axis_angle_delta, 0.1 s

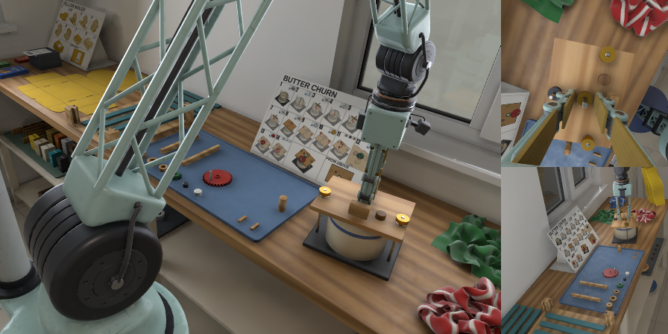R 660 -125 162, 0 0 -100, -97 -23 0, 42. Base. Camera -148 -395 716, 67 53 -53, 65 -76 7

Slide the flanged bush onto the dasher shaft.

position: 0.0 0.0 1.1; gripper: 4.2
base: 0.0 0.0 0.0
